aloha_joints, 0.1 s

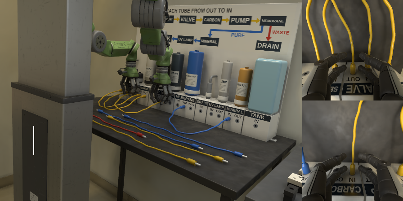R joints -26 11 34 43 32 -105 -29, 528 14 61, 4 0 -100, 4 100 0, 28, tips 18 -22 147, 18 22 146, -18 22 146, -18 -22 146. L joints 5 5 33 54 145 110 42, 547 238 62, 4 0 -100, 14 99 0, 30, tips 19 24 146, 18 -22 147, -18 -23 147, -18 22 147. Torso joints 846. Base. Camera -598 -721 351, 80 56 -21, 59 -80 9
[0.087, 0.093, 0.580, 0.947, 2.528, 1.918, 0.725, 0.24, 0.019, 0.024, 0.146, 0.018, -0.022, 0.147, -0.018, -0.023, 0.147, -0.018, 0.022, 0.147, -0.453, 0.197, 0.601, 0.755, 0.554, -1.829, -0.502, 0.22, 0.018, -0.022, 0.147, 0.018, 0.022, 0.146, -0.018, 0.022, 0.146, -0.018, -0.022, 0.146, 0.846, 0.000, 0.000, 0.000]

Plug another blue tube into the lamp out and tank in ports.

[0.088, 0.027, 0.667, 1.006, 2.469, 2.032, 0.683, 0.22, 0.019, 0.022, 0.146, 0.018, -0.023, 0.146, -0.018, -0.022, 0.146, -0.018, 0.023, 0.146, -0.456, 0.128, 0.698, 0.800, 0.604, -1.932, -0.441, 0.23, 0.018, -0.023, 0.147, 0.018, 0.023, 0.146, -0.018, 0.023, 0.146, -0.018, -0.022, 0.146, 0.846, 0.000, 0.000, 0.000]
